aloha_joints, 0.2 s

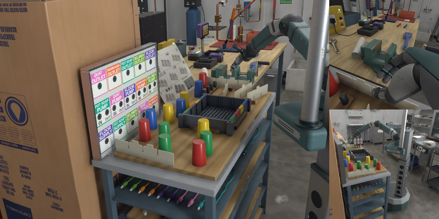R joints -3 57 65 7 51, 860 76 154, 37 48 -80, 82 -58 3, 20, tips 15 29 124, 24 64 126, 6 64 125. Torso joints 704. Base. Camera -985 815 689, 92 -16 -37, -19 -98 -5
[-0.051, 0.991, 1.132, 0.116, 0.881, 0.21, 0.015, 0.029, 0.124, 0.024, 0.064, 0.126, 0.006, 0.064, 0.125, 0.704, 0.000, 0.000, 0.000]

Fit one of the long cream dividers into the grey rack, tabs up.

[-0.051, 0.991, 1.131, 0.116, 0.881, 0.21, 0.015, 0.029, 0.124, 0.024, 0.065, 0.125, 0.006, 0.064, 0.125, 0.704, 0.000, 0.000, 0.000]
